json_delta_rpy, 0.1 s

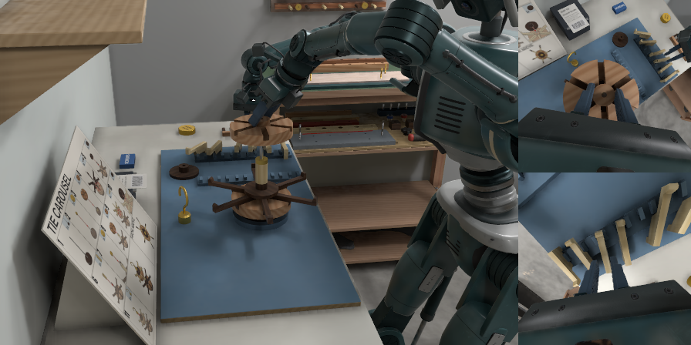R 381 -524 74, 1 1 -100, 92 -38 1, 22. L 449 -168 263, 36 -43 -83, -78 -63 0, 36. Base. Camera 759 1068 756, -22 -87 -44, -97 24 1

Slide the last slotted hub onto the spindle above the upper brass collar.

{"left": {"position": {"x": -0.7, "y": 0.6, "z": -1.9}, "rotation": {"roll": -0.3, "pitch": -0.4, "yaw": 0.0}, "grip": 0.00}}
